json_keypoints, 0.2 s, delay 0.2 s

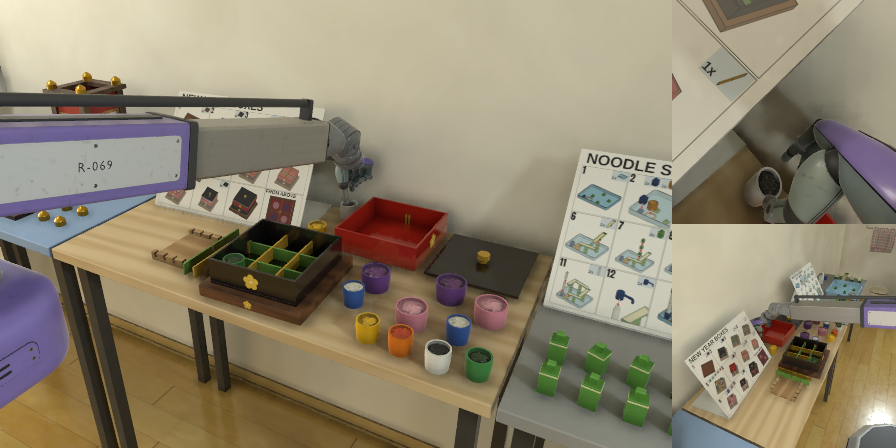R 955 -37 67, 13 3 -99, 97 22 13, 26, tips 15 16 122, 15 78 123, 6 36 87, -8 31 78, -18 32 70. Base. Camera -168 -598 619, 79 42 -45, 47 -88 0
{"arm": {"points": [940.0, -39.7, 186.1, 933.1, -41.7, 64.1, 977.5, -31.5, 70.1], "thumb": [14.6, 16.0, 121.7], "index": [15.2, 78.1, 122.7], "middle": [6.3, 35.9, 86.7], "ring": [-8.3, 31.3, 78.2], "little": [-17.9, 32.0, 70.2]}, "base": [0.0, 0.0, 0.000]}

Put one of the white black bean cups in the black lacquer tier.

{"arm": {"points": [939.3, -38.4, 160.0, 930.1, -41.1, 37.7, 979.4, -29.8, 44.3], "thumb": [14.6, 13.0, 121.7], "index": [15.2, 82.1, 122.7], "middle": [6.3, 36.0, 86.9], "ring": [-8.4, 31.2, 77.8], "little": [-17.4, 32.1, 70.6]}, "base": [0.0, 0.2, 0.000]}
